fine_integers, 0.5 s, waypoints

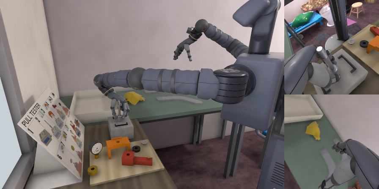R 500 -169 365, 0 0 -100, 100 0 0, 96, tips 15 -12 123, 21 106 124, 4 106 125, -13 107 122, -28 104 102. L 556 316 101, -25 24 -94, 70 71 0, 22, tips 20 -28 124, 24 -65 126, 5 -66 124, -10 -43 56, -22 -41 51. Base. Camera -125 812 505, 68 -66 -32, -70 -71 -1
49995,-16915,36532,-22229,-22193,14,9600,1494,-1202,12307,2112,10564,12424,394,10633,12532,-1255,10668,12163,-2815,10435,10223,55584,31611,10085,-10617,-26006,-1839,2247,2042,-2803,12424,2437,-6477,12560,547,-6624,12429,-1005,-4287,5575,-2185,-4150,5132,0,0,0

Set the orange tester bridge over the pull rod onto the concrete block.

49978,-16920,36545,-22228,-22196,8,9600,1492,-1200,12307,2112,10562,12425,393,10631,12533,-1256,10666,12164,-2816,10434,10224,55585,31574,10126,-10640,-25988,-1855,7481,1552,-124,12438,2342,-9178,12576,650,-9223,12555,-995,-4034,6390,-2150,-4002,5570,-3,-2,4
